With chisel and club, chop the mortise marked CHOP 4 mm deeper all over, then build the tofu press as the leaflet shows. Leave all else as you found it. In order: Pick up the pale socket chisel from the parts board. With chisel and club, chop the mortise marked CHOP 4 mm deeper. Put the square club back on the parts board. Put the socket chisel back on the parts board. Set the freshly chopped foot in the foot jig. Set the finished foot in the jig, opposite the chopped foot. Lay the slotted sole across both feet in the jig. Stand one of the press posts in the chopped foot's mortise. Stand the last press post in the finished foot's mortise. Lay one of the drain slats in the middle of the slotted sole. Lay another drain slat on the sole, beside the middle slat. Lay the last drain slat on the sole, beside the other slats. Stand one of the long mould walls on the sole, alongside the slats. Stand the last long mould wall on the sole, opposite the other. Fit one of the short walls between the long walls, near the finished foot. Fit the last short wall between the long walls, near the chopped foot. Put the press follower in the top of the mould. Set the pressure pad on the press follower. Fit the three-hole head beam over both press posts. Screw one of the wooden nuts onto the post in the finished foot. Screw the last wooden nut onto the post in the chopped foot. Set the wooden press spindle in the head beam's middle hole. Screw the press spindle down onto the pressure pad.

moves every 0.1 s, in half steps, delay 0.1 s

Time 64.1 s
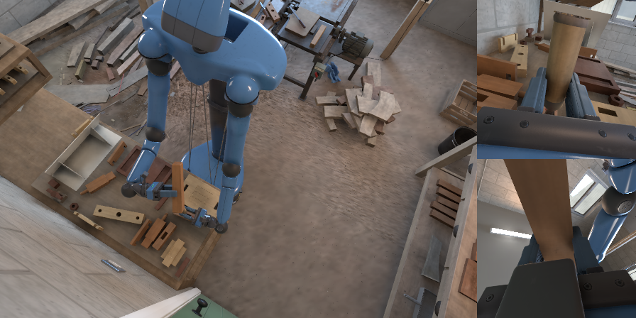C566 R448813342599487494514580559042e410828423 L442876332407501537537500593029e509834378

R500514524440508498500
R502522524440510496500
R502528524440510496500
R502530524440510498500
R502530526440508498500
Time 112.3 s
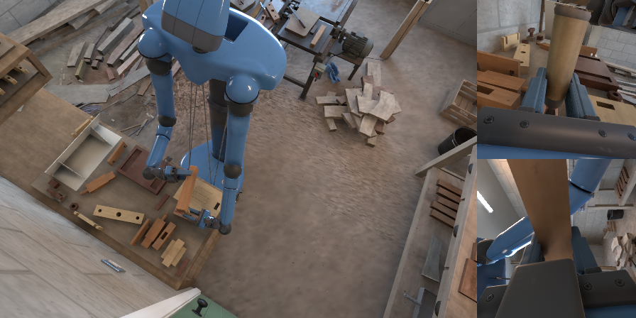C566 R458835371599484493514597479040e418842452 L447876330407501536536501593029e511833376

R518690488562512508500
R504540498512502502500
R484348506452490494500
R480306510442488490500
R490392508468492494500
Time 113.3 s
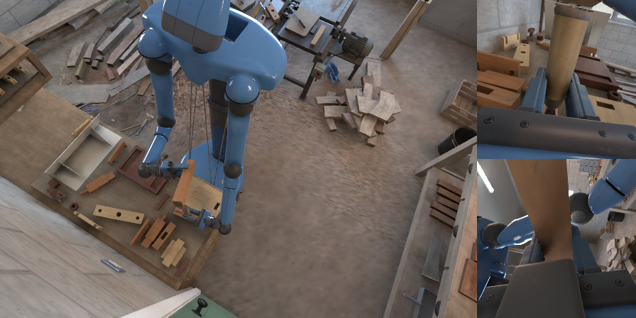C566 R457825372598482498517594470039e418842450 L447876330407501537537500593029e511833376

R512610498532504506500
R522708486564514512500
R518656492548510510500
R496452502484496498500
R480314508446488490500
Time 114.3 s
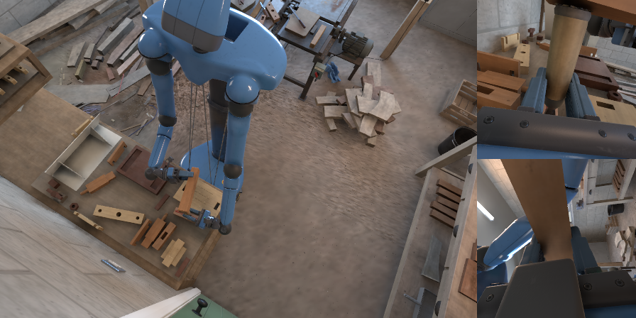C566 R461853372599489489511599496042e419843454 L447876330407500537537500593029e511833375

R486386504470492496500
R510588492530506506500
R520688486560512510500
R504536496512502500500
R482346506452490492500
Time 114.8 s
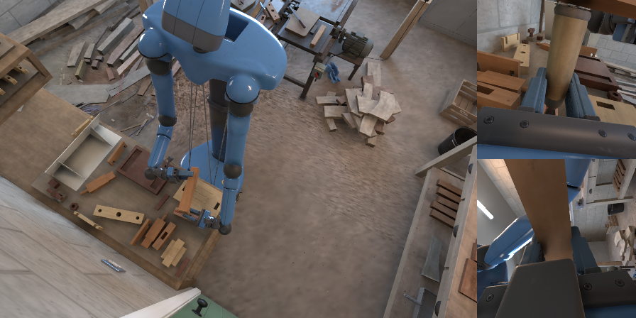C566 R461853372599489489511599499042e419843454 L447876330407501536536500593029e511833375

R478304510442486490500
R488392508468490494500
R496470500
R498496496498500498500
hold
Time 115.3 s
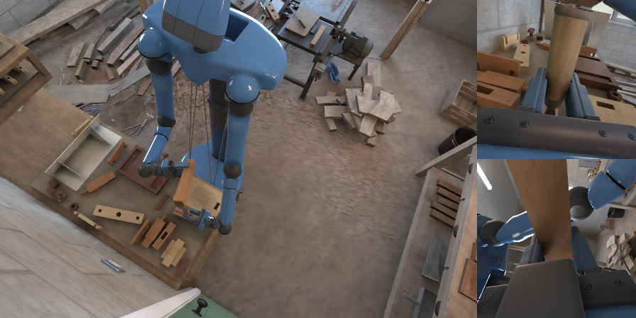C566 R458825374598482501517594471039e418842451 L447876330407500537537501593029e511833375

hold
R500498504496500500500
R502516510502500500500
R512608500532508506500
R524708486564514512500
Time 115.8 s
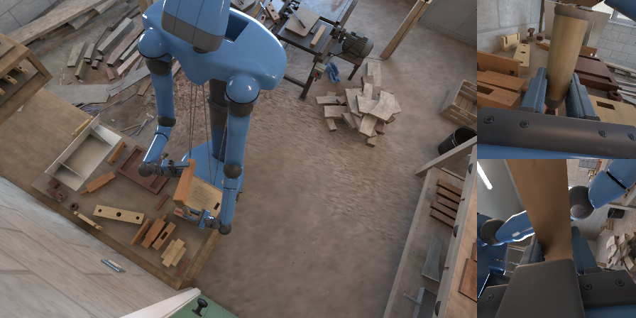C566 R458829375599483499516595474039e419843454 L447876330407501537537501593029e511833375

R518656490548510508500
R494454502484496498500
R478316508448488492500
R490420502478494498500
R514626490540508508500
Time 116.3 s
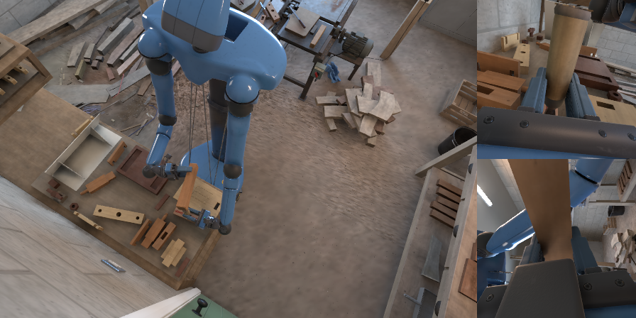C566 R459831375599484498515596475039e419843454 L447876330407501537537501593029e511833375

R518674488556512508500
R500496500500500498500
R480324508448488492500
R486386504466492494500
R510590492530504506500
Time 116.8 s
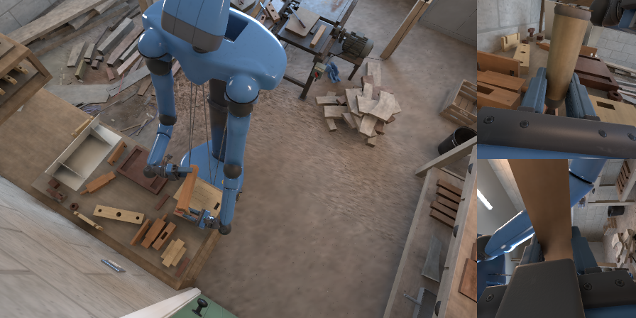C566 R459831375599484497515596475039e419843454 L447876330407501537537501593029e511833375

R520688486560512510500
R504538498512502500500
R482348506454490492500
R476308508444486490500
R488394506468492494500
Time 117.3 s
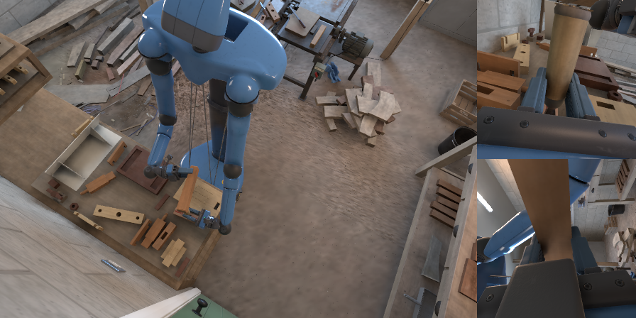C566 R459832375599484497515596477039e419843453 L447876330407501537537501593029e511833375

R496470500
hold
R498500498498500500500
R500500500
R500500506496496500500
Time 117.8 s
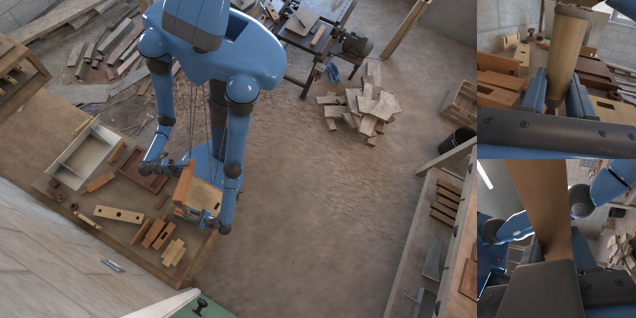C566 R458825376598482501517594470039e418843453 L447876330407501537537501593029e511833375

R506550506512500504500
R518652492546508510500
R526716486568514512500
R510580494524506506500
R486376504458492496500
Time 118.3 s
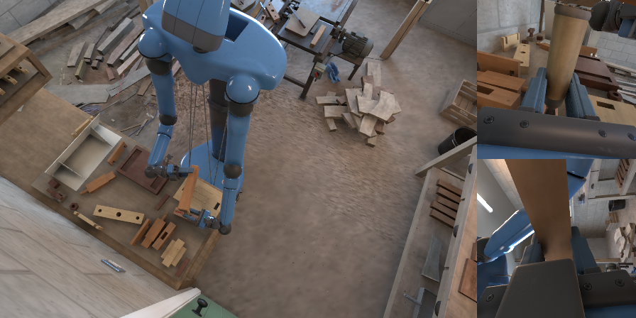C566 R462855376599489492511599500043e420844457 L447876330407501537537501593029e511833375

R480332506448488492500
R500502498502500500500
R520678486556514510500
R512616492536508506500
R488412504470494496500
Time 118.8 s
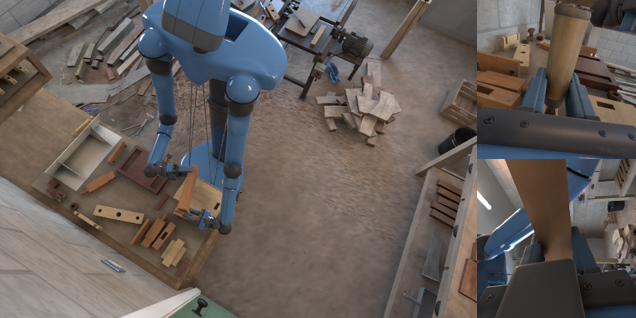C566 R461851376599489492511599497039e420844457 L447876330407500537537501593029e511833375

R478318508446488490500
R496462500488496498500
R518656486550510510500
R516650490548510508500
R494454502484496498500
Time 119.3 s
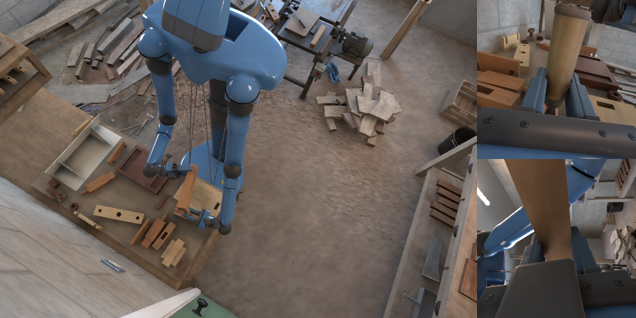C566 R461848376599488493511599494039e420844456 L447876330407500537537501593029e511833375

R476310510446486490500
R480334510452488490500
R492434504480494494500
hold
R498498496
